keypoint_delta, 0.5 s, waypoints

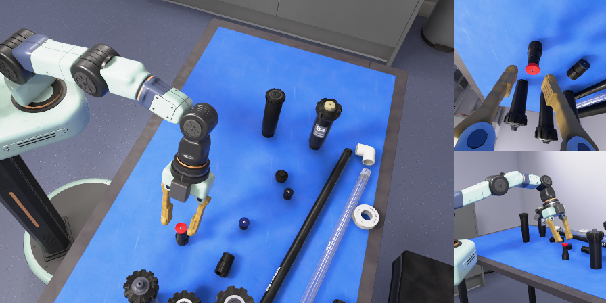R -57 741 340, -16 91 -38, 92 0 -38, 40. Camera 828, 4 82 56, 100 -5 0

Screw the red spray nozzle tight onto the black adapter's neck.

R481444515445501525555501477
